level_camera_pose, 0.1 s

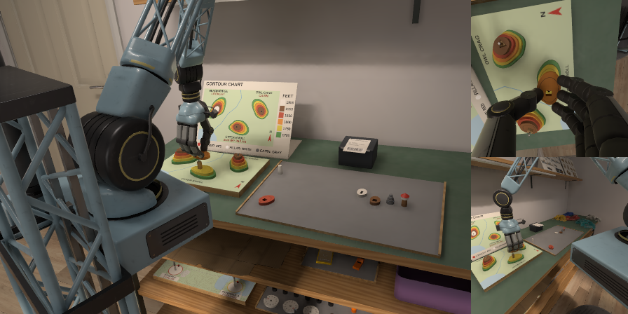R -177 534 1259, 1 100 -1, -62 0 -79, 25, tips 0 -24 176, 30 22 178, 0 24 177, -30 16 178. Base. Camera 661, -4 42 91, 100 9 0
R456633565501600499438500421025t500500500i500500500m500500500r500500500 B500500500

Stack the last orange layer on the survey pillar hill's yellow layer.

R455635566501600500441500420010t500507498i500495499m500498500r500496498
